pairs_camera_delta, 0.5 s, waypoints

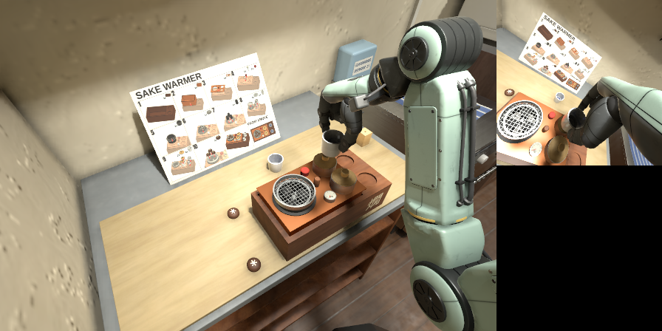R 188 -64 586, 5 69 72, -39 -65 65, 26, tips 19 24 149, 20 85 150, 8 54 76, -14 51 67. Base. Camera 651, -7 -69 -72

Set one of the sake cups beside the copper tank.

position x=+102 y=+30 z=+45 rotation rx=-0.2 ry=+0.5 rz=-0.1 grip=-15 thumb thumb_x=+1 thumb_y=+16 thumb_z=-3 index index_x=+2 index_y=-15 index_z=-3 middle middle_x=+0 middle_y=+0 middle_z=+0 ring ring_x=+0 ring_y=+0 ring_z=+0 | base forward=+0 left=+0 turn_left=+0.0
